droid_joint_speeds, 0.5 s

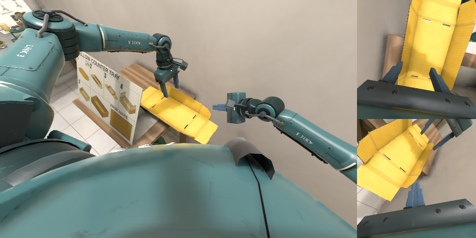R joints 52 33 -74 97 -114 38 -72, 498 14 95, 31 70 -64, 66 32 68, 0. L joints 87 40 -109 75 -75 67 -77, 528 237 86, -7 -18 -98, -96 29 1, 70. Torso joints 398. Base. Head 22 56. Camera 95 26 553, 52 21 -83, 37 -93 0

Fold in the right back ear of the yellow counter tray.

[0.01, -0.02, -0.01, -0.02, -0.01, 0.01, 0.00, 1.00, -0.03, -0.14, 0.02, -0.21, 0.00, 0.02, -0.05, 0.37, 0.000, 0.000, 0.000, 0.000, 0.00, 0.00]
